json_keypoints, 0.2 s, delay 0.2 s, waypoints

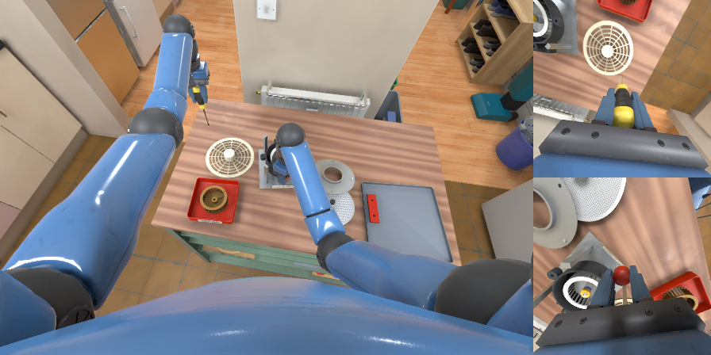R 509 -72 136, 0 0 -100, -85 53 0, 28. L 738 214 290, 0 0 -100, 1 100 0, 27. Base. Head -1 61. Camera 96 -1 873, 49 -1 -87, -2 -100 0
{"right": {"points": [509.4, -72.8, 255.9, 529.9, -85.0, 135.9, 488.9, -59.5, 136.0]}, "left": {"points": [737.5, 214.2, 410.2, 738.0, 237.4, 290.2, 737.3, 190.7, 290.2]}, "base": [0.0, 0.0, 0.000], "head": [-0.019, 1.061]}

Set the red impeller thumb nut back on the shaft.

{"right": {"points": [599.9, -75.6, 263.7, 609.0, -80.0, 143.7, 590.7, -69.9, 143.7]}, "left": {"points": [737.7, 214.2, 410.4, 737.6, 224.2, 290.4, 737.6, 203.9, 290.4]}, "base": [-0.2, 0.5, 0.000]}
